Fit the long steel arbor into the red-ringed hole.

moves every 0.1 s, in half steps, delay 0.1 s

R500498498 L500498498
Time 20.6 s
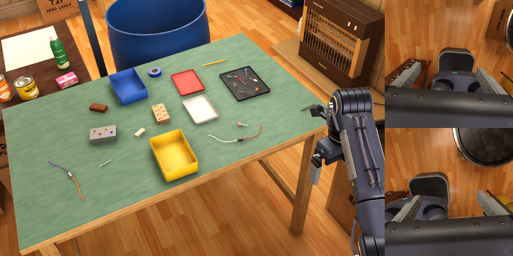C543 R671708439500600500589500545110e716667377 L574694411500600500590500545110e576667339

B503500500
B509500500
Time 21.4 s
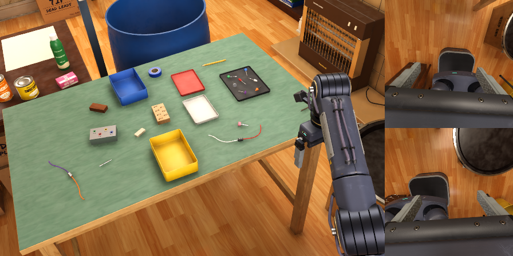C543 R663708454500600500589500545110e708667392 L567694425500600500589500545110e569667353

B563500500
B567500499
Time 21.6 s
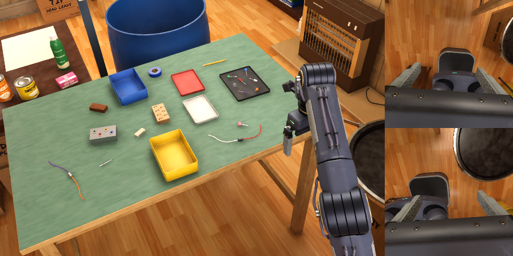C543 R658708464500600500589500545110e703667403 L561694436500600500589500545110e564667364

B569500499
B571500500
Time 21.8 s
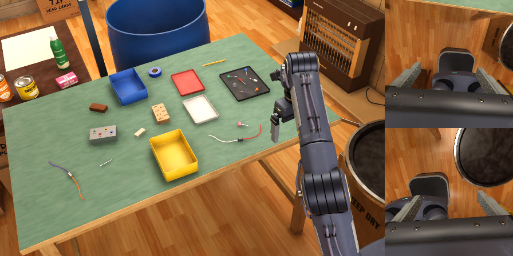C543 R650708480500600500589500545110e697667415 L554694452500600500590500544110e557667377

B571500500
B570500500
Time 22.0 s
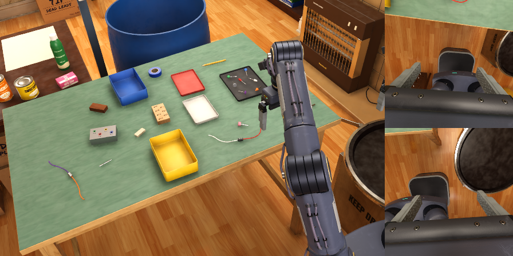C543 R645708491500600500589500545110e690667429 L548694462500600500590500545110e551667390

B568500500
B563500500
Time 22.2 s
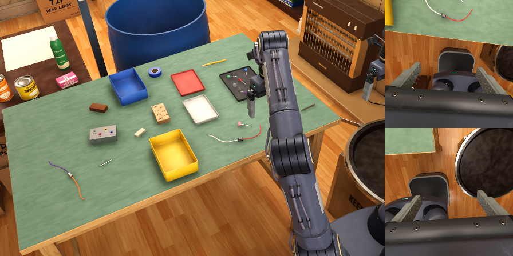C543 R637708508500600500589500545110e683667442 L540694479500600500590500545110e544667404

B558500500
B553500500
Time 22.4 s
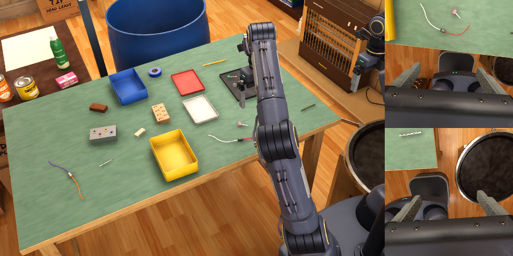C543 R631708519500600500589500545110e677667454 L534694490500600500590500544110e538667416

B546500500
B538500499
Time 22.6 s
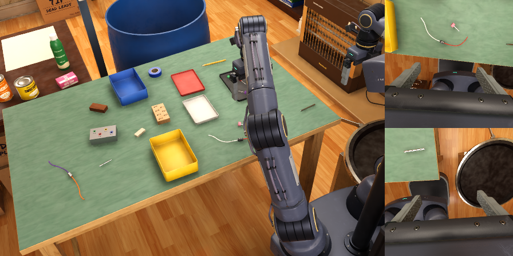C543 R626708529500600500589500545110e672667464 L529694500500600500590500544110e533667426

B529500499
B519500500
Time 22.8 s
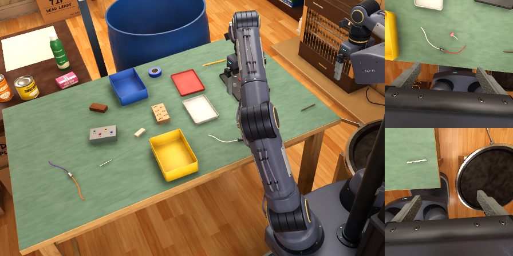C543 R623708535500600500590500545110e668667472 L526694507500600500590500544110e529667434

B510500501
hold
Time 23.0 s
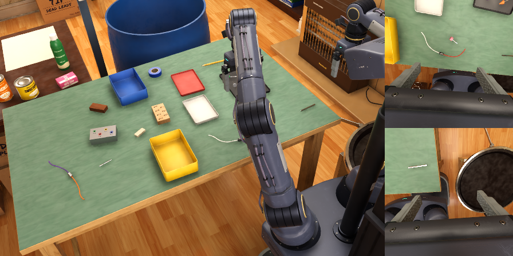C543 R621708539500600500589500545110e666667476 L525694510500600500590500544110e527667438

hold
hold
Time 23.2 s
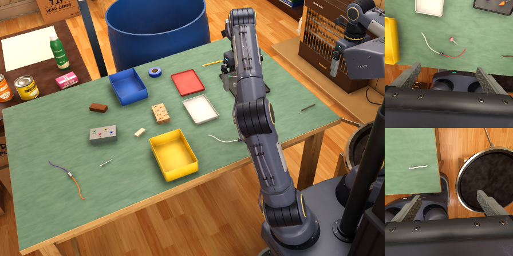C543 R621708539500600500589500545110e666667477 L525694510500600500590500544110e527667438

hold
L510508502499492496460
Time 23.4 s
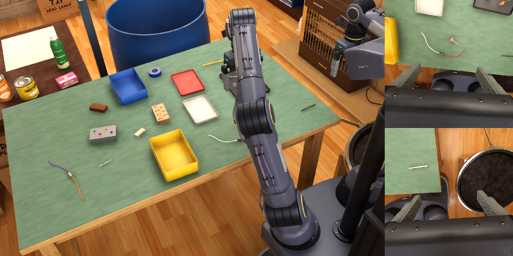C543 R621708539500600500589500545110e666667477 L525694510500600500590500544110e527667438

L525518506498482491460
L546534514495470487460
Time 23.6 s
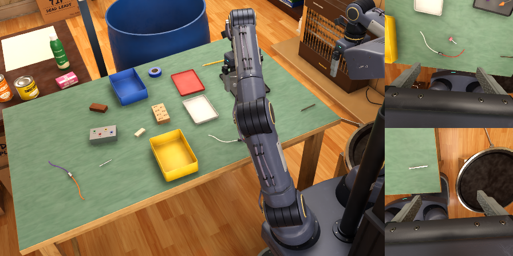C543 R621708539500600500589500545110e666667477 L526695511502600499588499548110e527667439

L565546522494456480500
L576554527493448476460
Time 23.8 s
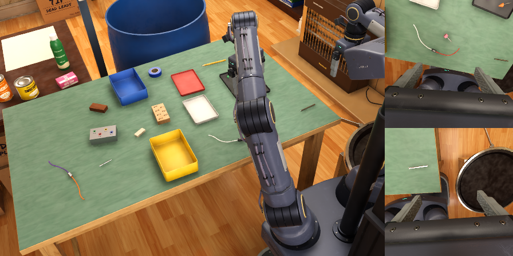C543 R621708539500600500589500545110e666667477 L531699513507600498581495559096e527667440

L580554528493446474460
L578552527493446474460
